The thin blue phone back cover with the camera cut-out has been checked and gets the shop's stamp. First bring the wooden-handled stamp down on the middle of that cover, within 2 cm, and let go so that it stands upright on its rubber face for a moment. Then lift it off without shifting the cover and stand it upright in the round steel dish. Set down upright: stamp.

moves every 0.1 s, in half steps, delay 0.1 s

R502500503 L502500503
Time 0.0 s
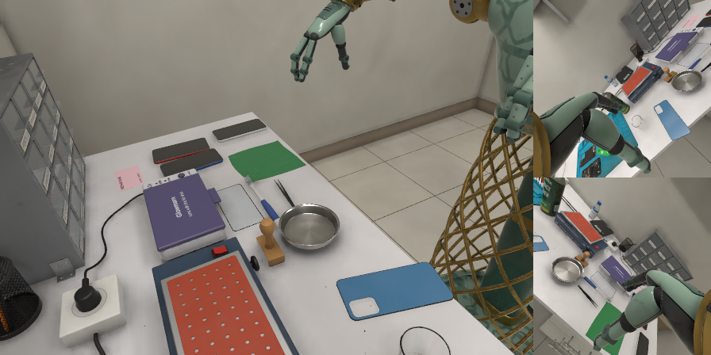C535 R525550410500600500408500460081t513490603i518589604m503590605e591477416 L568539330500600500592500540081t513510603i518411604m503410605e637494307

Re493494519
Re490486547
Re488486558
Re487492554
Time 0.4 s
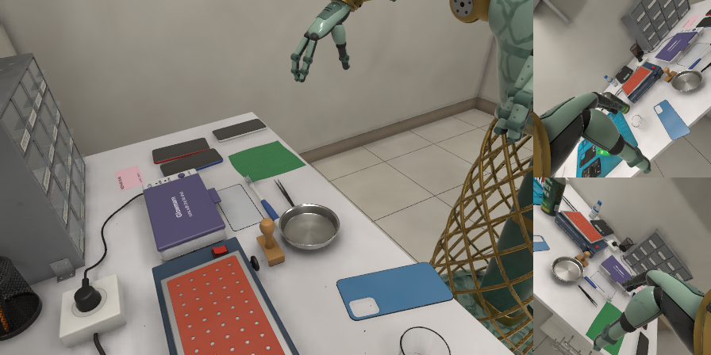C535 R525550411500600500408500460081t513490603i518589604m503590605e590476421 L569539330500600500592500540081t513510603i518411604m503410605e637494307

Re488496544
Re487500535
Re488500529
Re489502524
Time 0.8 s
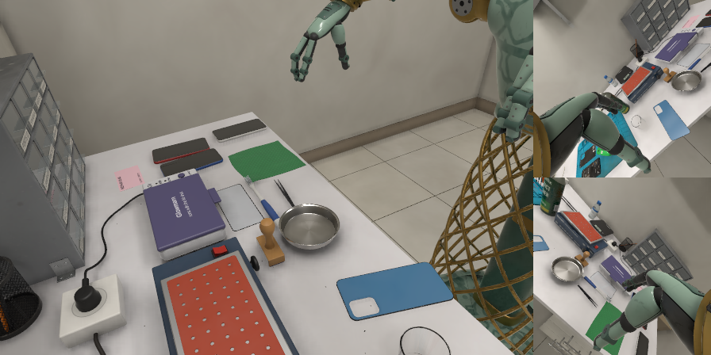C535 R525550411500600500408500460081t513490603i518589604m503590605e589474432 L568539330500600500592500540081t513510603i518411604m503410605e637494307

Re490502521
Re489502519
hold
Re489504517
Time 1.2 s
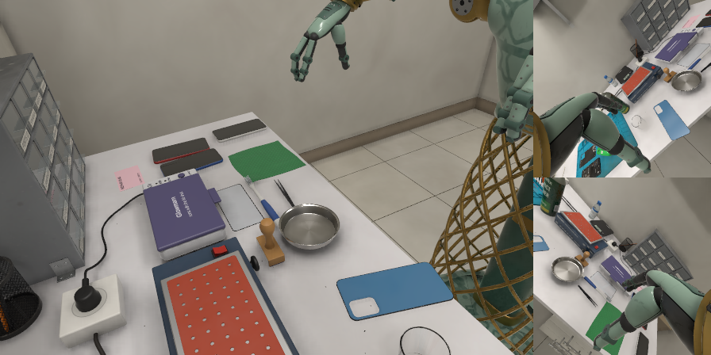C535 R525550411500600500408500460081t513490603i518589604m503590605e587474437 L568539330500600500592500540081t513510603i518411604m503410605e637494307

Re488506522
R501500502e489506519
R499502498500502500500t500504501i500495501m500495500e487506509
R492510488501514497500t500512501i500488501m500488500e483504473
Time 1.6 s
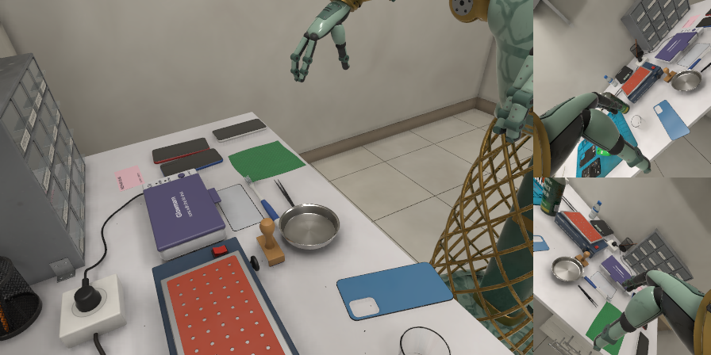C535 R525550411500600500408500460081t513490603i518589604m503590605e586475441 L568539330500600500592500540081t513510603i518411604m503410605e637494307

R485518477501526494500t500511501i500488501m500488500
R479524468501532494500t500506500i500496500m500495500
R476528463498532494500t500504500i500497500m500496500
R474530460495532496500t500506500i500496500
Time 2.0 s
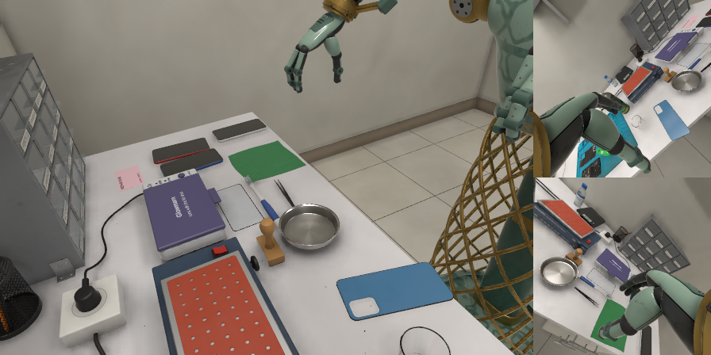C535 R521554405504600500402504479065t513501605i518578606m503578605e583476430 L568539330500600500592500540081t513510603i518411604m503410605e637493307

R473532458493532500500t501520500i500487500m500493500
R470534458491532501500t500507500i500497500m500498500
R468538454487532502500t500496500i500503500
R465542449482528505500m500502500
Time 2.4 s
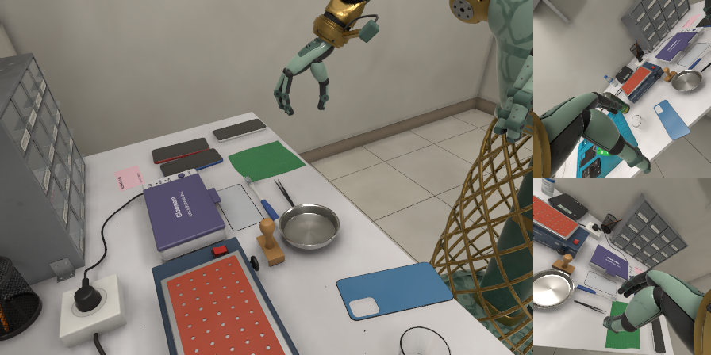C535 R513563393505600492400506506050t513511605i518572606m503574605e577486411 L569539330500600500592500540081t513510603i518411604m503410605e637493307

R463542447477522508500
R463542447470516510500
R464542452469512511500
R466540458467506512500
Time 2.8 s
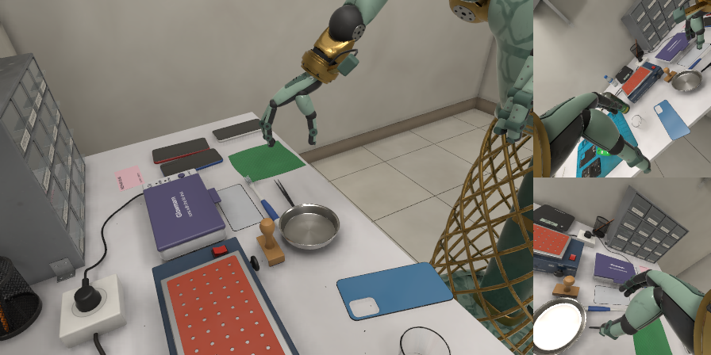C535 R505572380498596473402503519059t513503605i518575606m503575605e570496404 L568539330500600500592500540081t513510603i518411604m503410605e637493307

R469536460466500510500
R472532464466496510500
R474530467466492510500
R476528470467490507500
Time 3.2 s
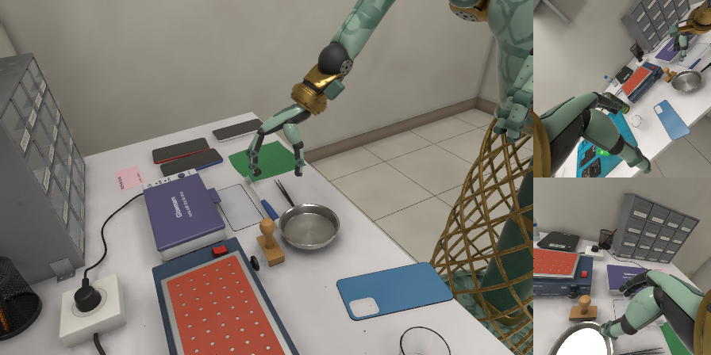C535 R499579371493588452401501517060t513503605i518575606m503575605e564503406 L568539330500600500592500540081t513510603i518411604m503410605e637493307

R476526475468490506500
R479524478468488506500
R482518483473488506500
R488508496484494505500
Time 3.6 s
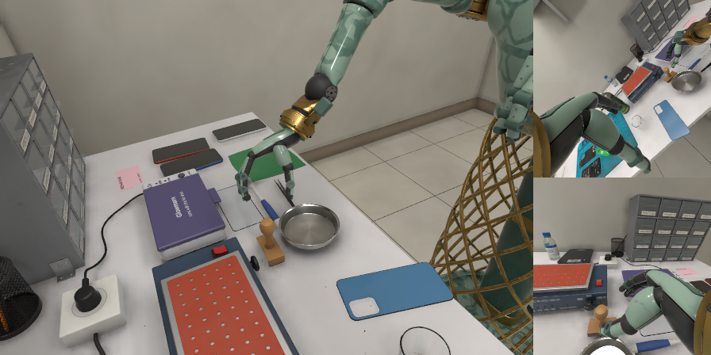C535 R494585363495574433400501508060t513503605i518575606m503575605e553515416 L568539330500600500592500540081t513510603i518411604m503410605e637493307

R495500503
hold
R504498502498500501500
hold
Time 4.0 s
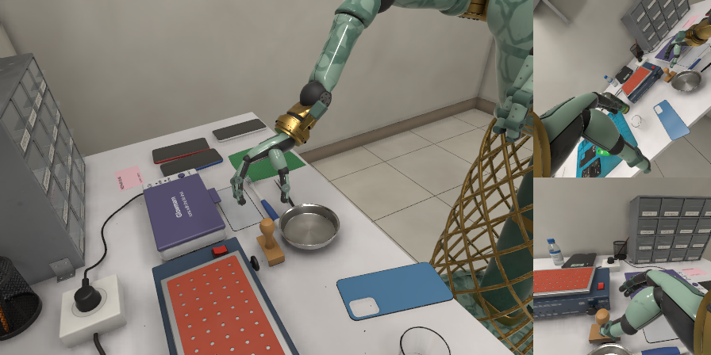C535 R493585363495571430400500507060t513503605i518575606m503575605e550520420 L569539330500600500592500540081t513510603i518411604m503410605e637493307

hold
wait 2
R505498504
R506498506
hold
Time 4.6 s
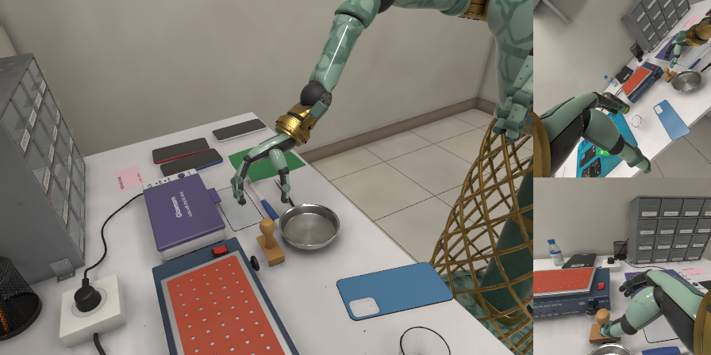C535 R493585363495571429400500507060t513503605i518575606m503575605e550520420 L568539330500600500592500540081t513510603i518411604m503410605e637493307

hold
hold
R504514495t500503500i500497500m500495500
R507528488
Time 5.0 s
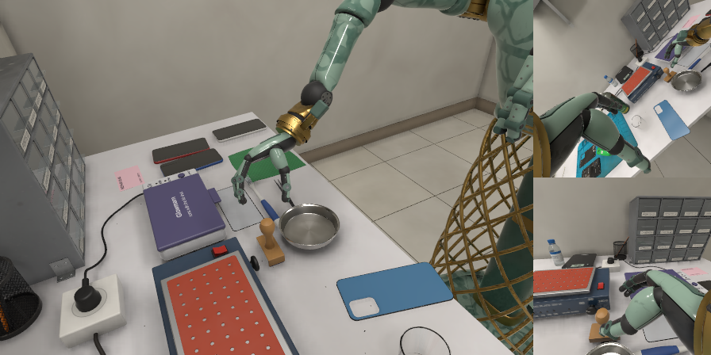C535 R493585363495571429400500507059t513503605i518575606m503575605e550519420 L568539330500600500592500540081t513510603i518411604m503410605e637493307

R507536481t500503500i500497500m500495500
R506536480t500503500i500497500m500497500
R504530481t500503500i500497500m500498500
R503520486502500499500t500503500i500497500
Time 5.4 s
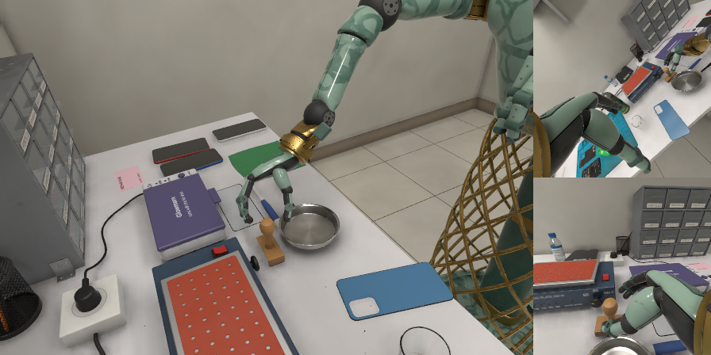C535 R494593359495571429400500507051t513507605i518571606m504570605e551527416 L568539330500600500592500540081t513510603i518411604m503410605e637493307

R504508495t500499500i500501500
Rt500510499i500494499m500496499
R504498502t500502500i500499500m500499500
Rt500511499i500492499m500496499
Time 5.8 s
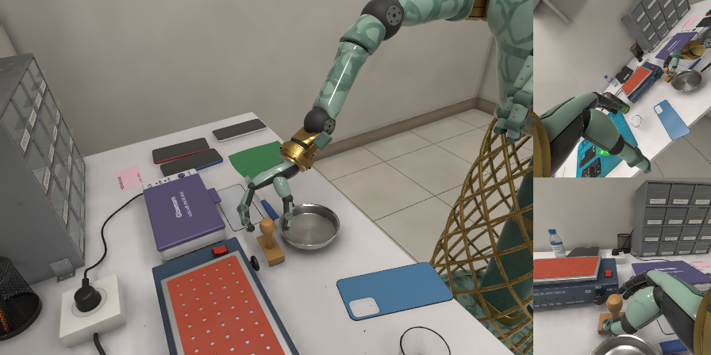C535 R494595357496571430400500507044t513511605i518568605m504567605e552530414 L568539330500600500592500540081t513510603i518411604m503410605e637493307

Rt500497500i500502500m500502500
Rt500503500i500496500m500496500
R504498502497500499500t500509500i500490500m500489500
Rt500511500i500488500m500489500
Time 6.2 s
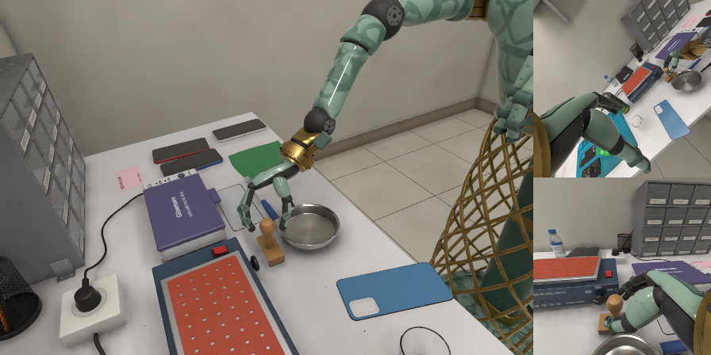C535 R494595357496571430400500507039t513514605i518565605m504566605e552530414 L568539330500600500592500540081t513510603i518411604m503410605e637493307

R503498505498500501500t500508500i500492500m500492500
Rt500504499m500499500
hold
Rt500504499i500496499m500499500
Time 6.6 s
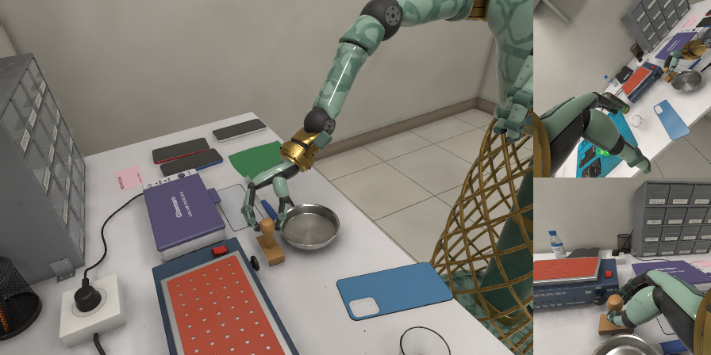C535 R494595357496570429400500507022t513522605i518557606m504556605e552531415 L568539330500600500592500540081t513510603i518411604m503410605e637493307

Rm500499500
R504496502
R504486502
R502474503
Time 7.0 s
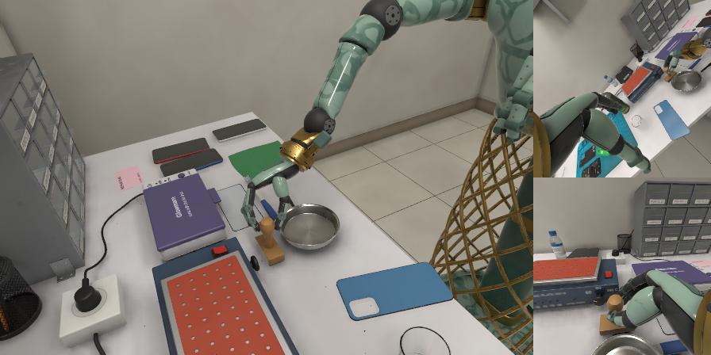C535 R494595357496570429400500507021t513523604i518556605m504556605e552530415 L568539330500600500592500540081t513510603i518411604m503410605e637493307

R502458503
R505448504
R505448504
R504456502
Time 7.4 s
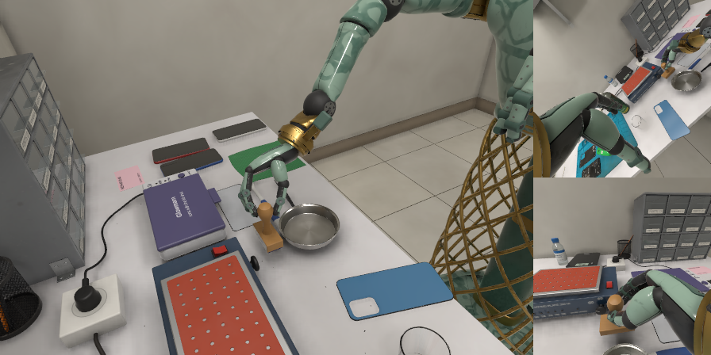C535 R494586357495570429400500507021t512523604i518556605m504556605e552523415 L568539330500600500592500540081t513510603i518411604m503410605e637493307

R502474503
hold
hold
hold
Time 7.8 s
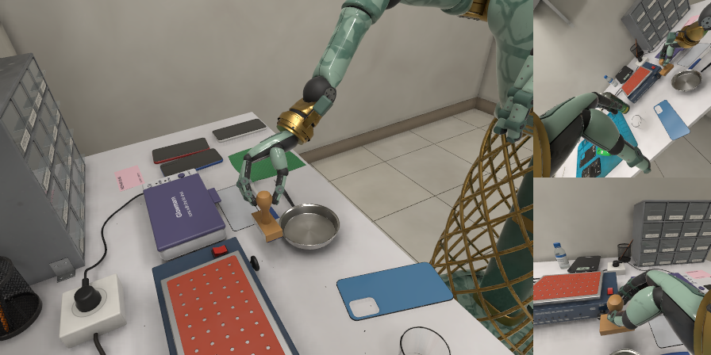C535 R494581357496570429400500507021t512523604i518556605m504556605e552518416 L568539330500600500592500540081t513510603i518411604m503410605e637493307

R525500491500496500500
R548498478500492500500
R571498466499488498500e521478467
R587498458501486497500e527476461
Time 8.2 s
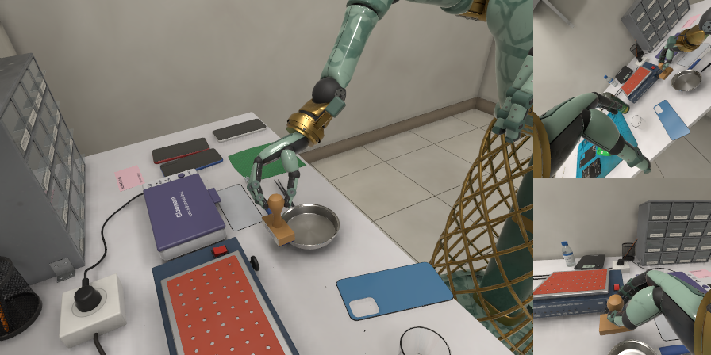C535 R500581354498570429400500503021t512523604i518556605m504556605e554516414 L568539330500600500592500540081t513510603i518411604m503410605e637493307

R594498453501484497500e530480462
R595500452501484497500e531484463
R595500452501484497500t502504499
R593502456499484498500e525494472
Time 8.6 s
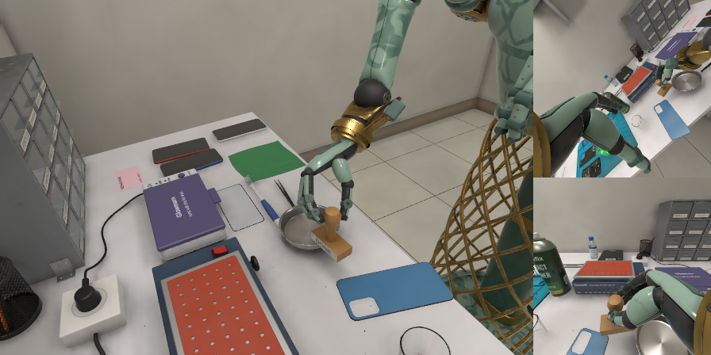C535 R521581343507571430400502492021t512523604i518556605m504556605e561509405 L569539330500600500592500540081t513510603i518411604m503410605e637494307

R587516458499484498500e510512482
R576530463499486498500e497530488
R550540477499490498500e487542494
R523542492e484544498
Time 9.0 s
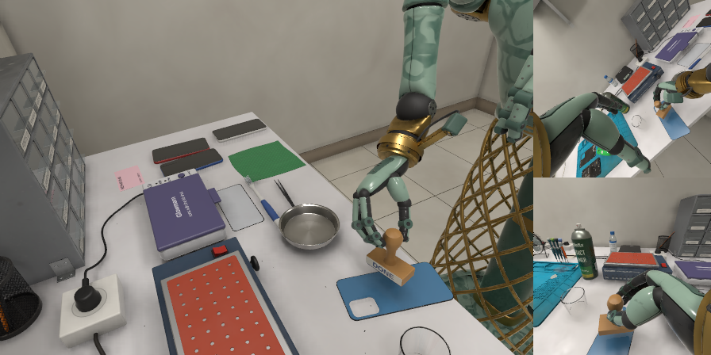C535 R539586334515571431402503481020t513523604i518556605m504556605e565510400 L569539330500600500592500540081t513510603i518411604m503410605e637493307

R507526500e490530499
Re496512501
hold
hold
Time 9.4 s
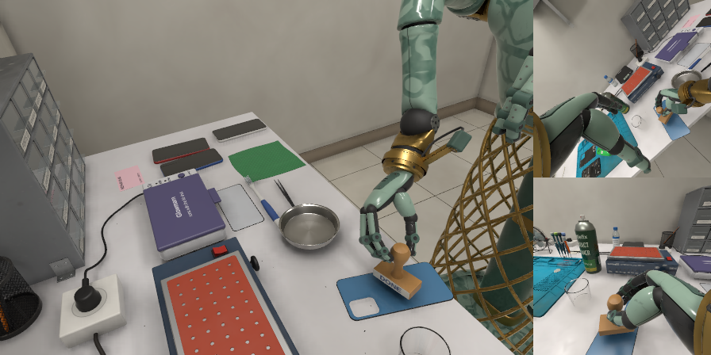C535 R540591333516570431402503480020t513523604i518556605m504556605e563516400 L568539330500600500592500540081t513510603i518411604m503410605e637493307

R503506505499500503500
R502514506e494522499
R502516506499500503500e491524504
R501512504e488522508
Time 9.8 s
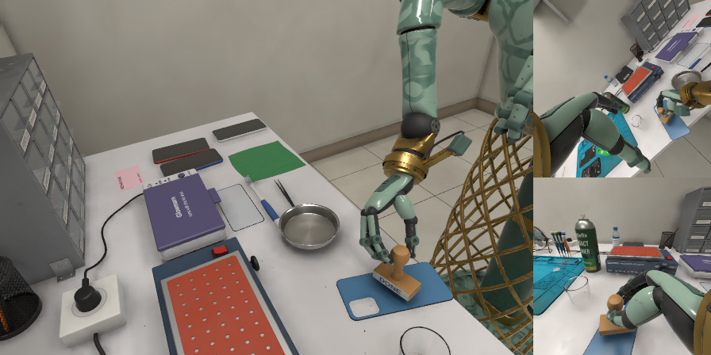C535 R540593334515571431402502480020t513523604i518556605m504556605e562518400 L569539330500600500592500540081t513510603i518411604m503410605e637493307

R502508503e492518505
R501506504e493514504
R502504503e496514501
hold
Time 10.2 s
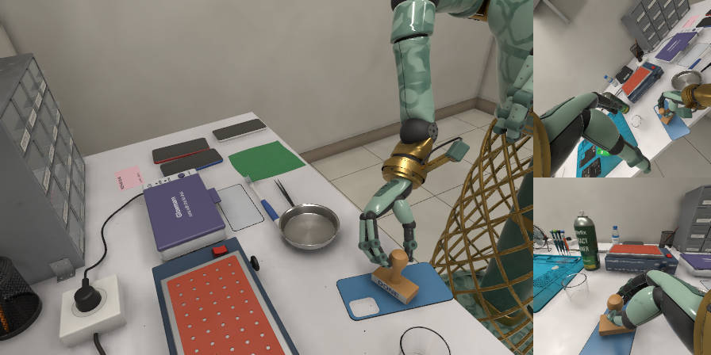C535 R540595334515571431402501480020t513523604i518556605m504556605e560521401 L568539330500600500592500540081t513510603i518411604m503410605e637493307

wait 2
Rt500501500i500498500
Rt499500500i500499500
Rt500498500i500501500m500502500
Rt500497500i500503500m500503500
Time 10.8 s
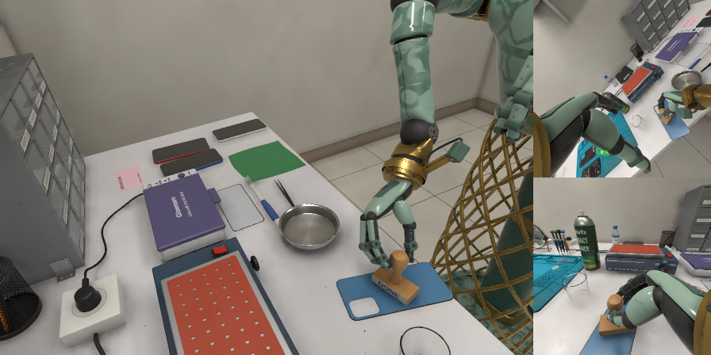C535 R540595334515571431402501480021t513522604i518557606m504556605e560521401 L568539330500600500592500540081t513510603i518411604m503410605e637493307

Rt501496500i500505500m500505500
Rt500492500i500509500m500508500
Rt500491500i500510500m500510500
Rt499492500
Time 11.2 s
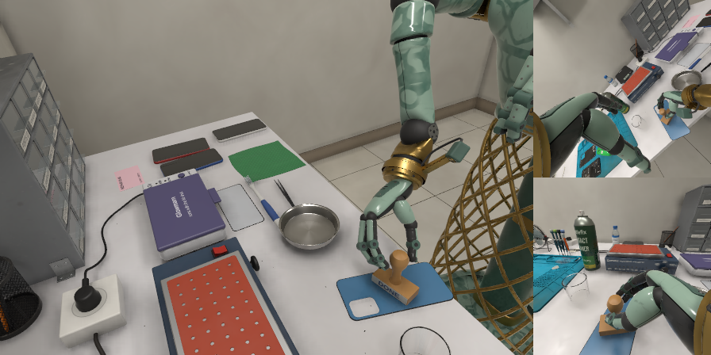C535 R540595334515571431402501480034t513516604i518563606m504562605e560521401 L568539330500600500592500540081t513510603i518411604m503410605e637493307

hold
hold
hold
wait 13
R501498504499502503500t500510500i500492499m500492500
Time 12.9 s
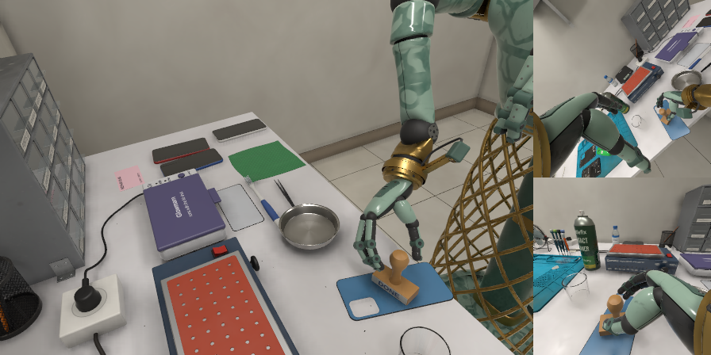C535 R540595334515571431402501480046t513510604i518569606m504569605e560521401 L568539330500600500592500540081t513510603i518411604m503410605e637493307

Rt500513500i500488499m500488500e497508502
R502498503t500513500i500488500m500488500
Rt500502500i500497500m500498500
Rt500503499i500498500m500499500
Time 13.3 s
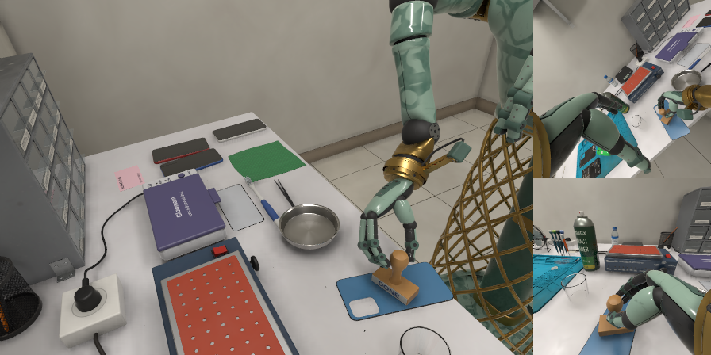C535 R540595334513571431402500481023t513522605i518558605m504557605e560521402 L568539330500600500592500540081t513510603i518411604m503410605e637493307

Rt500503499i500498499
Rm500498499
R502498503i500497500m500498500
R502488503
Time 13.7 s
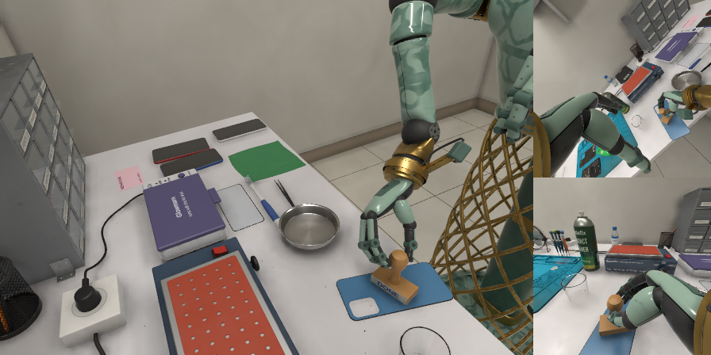C535 R540595334513571431402500481022t512523604i518557605m504557605e560521402 L568539330500600500592500540081t513510603i518411604m503410605e637493307

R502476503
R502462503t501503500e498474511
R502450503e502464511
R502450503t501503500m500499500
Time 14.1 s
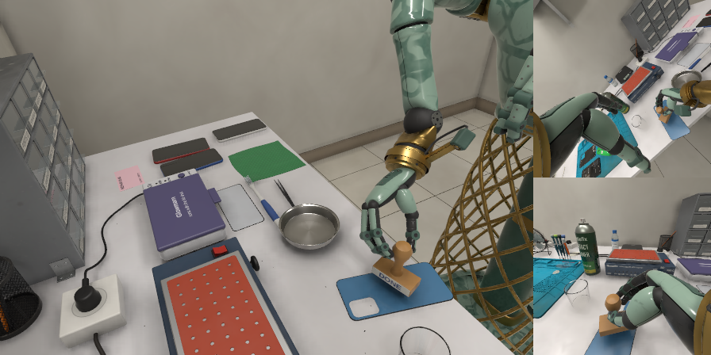C535 R540588334513571431402500481020t512523604i518557605m504556605e560517403 L568539330500600500592500540081t513510603i518411604m503410605e637493307

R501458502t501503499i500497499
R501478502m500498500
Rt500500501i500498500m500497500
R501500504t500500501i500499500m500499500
